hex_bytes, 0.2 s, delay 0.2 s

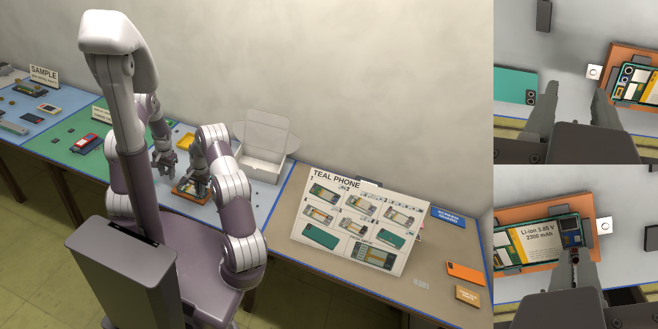R -126 952 879, 0 100 0, 92 0 -39, 9. L -279 939 955, 0 100 -1, 92 0 -40, 40. Base. Camera 1008, 5 67 74, 100 -8 0

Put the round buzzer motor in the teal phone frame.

7FD7F8833800800800E92800800800800800800944800800800
